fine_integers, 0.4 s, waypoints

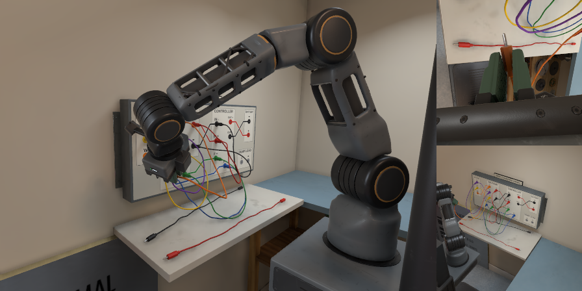R 396 293 228, 50 -49 -71, 18 -75 64, 12. Base. Camera -62 615 378, 69 -71 -15, -72 -70 3
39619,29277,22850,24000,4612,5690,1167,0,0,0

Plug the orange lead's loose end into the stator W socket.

52353,28578,24050,22545,2375,5034,12,-4,0,-3
